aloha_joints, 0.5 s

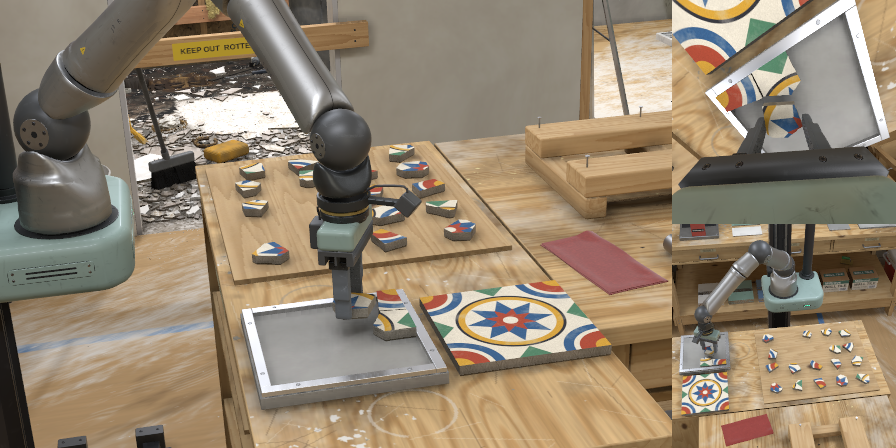R joints 27 42 -28 93 24 51 -39, 425 -408 63, 0 0 -100, -42 -91 0, 51. Torso joints 537. Base. Camera 200 -1729 723, 15 91 -38, 98 -18 -5
[0.471, 0.733, -0.492, 1.627, 0.419, 0.884, -0.687, 0.46, 0.537, 0.000, 0.000, 0.000]

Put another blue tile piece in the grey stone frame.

[0.477, 0.757, -0.480, 1.622, 0.428, 0.865, -0.689, 0.35, 0.537, 0.000, 0.000, 0.000]
